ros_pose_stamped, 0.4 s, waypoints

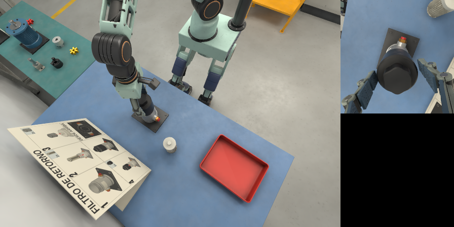R 529 -15 164, 0 0 -100, 87 49 0, 85. Camera 673 250 721, -26 -24 -93, -52 85 -8
pose: {position: {x: 0.5294, y: -0.0147, z: 0.1643}, orientation: {x: 0.504, y: 0.863, z: 0.001, w: 0.001}}
gripper: {position: 0.0853}

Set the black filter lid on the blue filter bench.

pose: {position: {x: 0.5295, y: -0.0148, z: 0.1639}, orientation: {x: 0.830, y: 0.558, z: 0.000, w: 0.000}}
gripper: {position: 0.0453}
